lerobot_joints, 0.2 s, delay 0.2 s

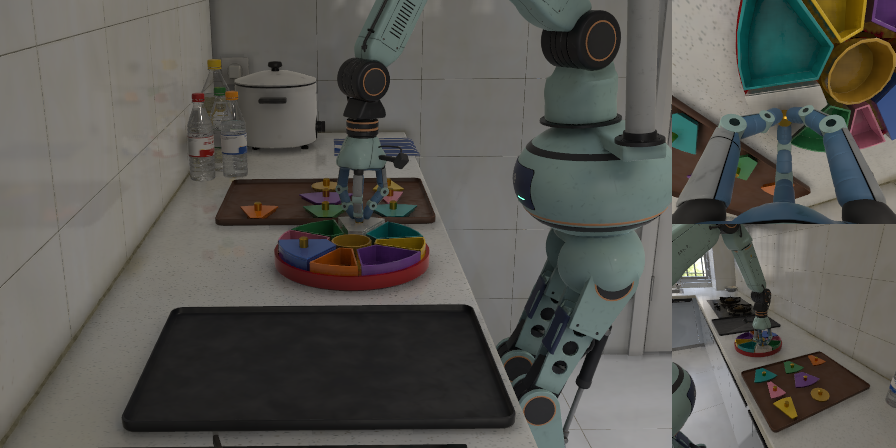R joints -27 42 103 -5 30 10, 449 228 66, 2 0 -100, 94 35 2, 9, tips 0 -11 145, 10 6 146, -12 8 146. Torso joints 315. Base. Camera 495 1697 514, 0 -95 -30, -100 0 -1
{"j1.pos": -26.5, "j2.pos": 42.1, "j3.pos": 102.9, "j4.pos": -4.8, "j5.pos": 29.6, "j6.pos": 10.1, "grip.pos": 6, "thumb_x.pos": 0.0, "thumb_y.pos": -10.7, "thumb_z.pos": 145.4, "index_x.pos": 10.2, "index_y.pos": 6.2, "index_z.pos": 146.3, "middle_x.pos": -12.3, "middle_y.pos": 7.6, "middle_z.pos": 145.8, "t1.pos": 315.3, "forward.pos": 0.0, "left.pos": 0.0, "turn_left.pos": 0.0}

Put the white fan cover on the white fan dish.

{"j1.pos": -26.5, "j2.pos": 41.6, "j3.pos": 103.1, "j4.pos": -4.7, "j5.pos": 30.0, "j6.pos": 9.5, "grip.pos": 14, "thumb_x.pos": 0.0, "thumb_y.pos": -18.9, "thumb_z.pos": 145.9, "index_x.pos": 17.0, "index_y.pos": 10.2, "index_z.pos": 146.9, "middle_x.pos": -18.5, "middle_y.pos": 11.2, "middle_z.pos": 146.4, "t1.pos": 315.3, "forward.pos": 0.0, "left.pos": 0.2, "turn_left.pos": 0.0}
